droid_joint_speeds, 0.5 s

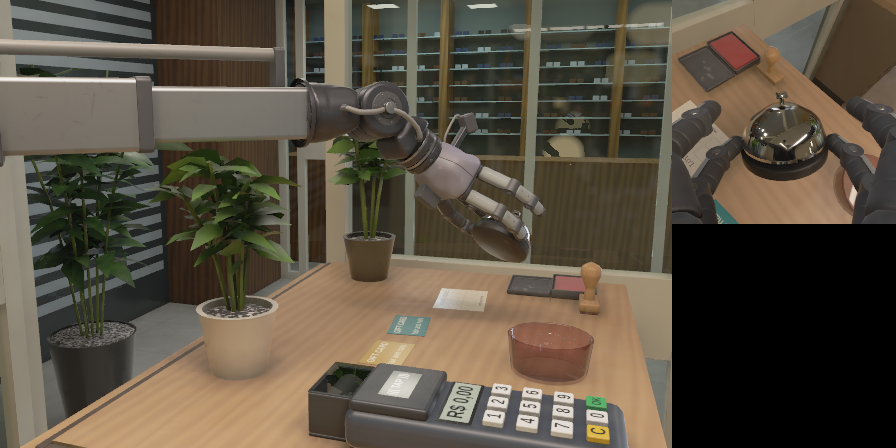R joints 45 125 163 -8 -38 89, 716 -692 161, 50 -61 -62, -69 -71 15, 103, tips 18 -60 147, 18 59 147, -18 46 149, -18 -45 149. Torso joints 962. Camera -231 -789 320, 93 34 -17, 34 -94 -1

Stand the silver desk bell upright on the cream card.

[-0.34, 0.025, 0.023, -1.11, -0.01, 1.55, 0.18, 0.000, 0.000, 0.000, 0.000, 0.000, 0.000, 0.000, 0.000, 0.000, 0.000, 0.000, 0.000, 0.001]
